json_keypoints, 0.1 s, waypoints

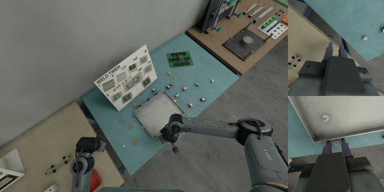R 251 -133 876, 0 0 -100, 64 -77 0, 34. L 189 260 936, 0 0 -100, -29 -96 0, 22. Base. Camera 216 2 1715, 36 1 -93, 3 -100 0
{"right": {"points": [250.8, -132.9, 996.3, 233.6, -112.3, 876.3, 268.0, -154.0, 876.3]}, "left": {"points": [188.6, 259.8, 1056.1, 182.5, 239.5, 936.1, 194.7, 280.0, 936.1]}, "base": [0.0, 0.0, 0.000]}

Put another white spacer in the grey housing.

{"right": {"points": [250.7, -134.1, 987.3, 237.8, -118.3, 867.3, 263.9, -150.0, 867.3]}, "left": {"points": [189.5, 258.9, 1056.1, 183.4, 238.6, 936.1, 195.7, 279.1, 936.1]}, "base": [0.1, 0.0, 0.000]}
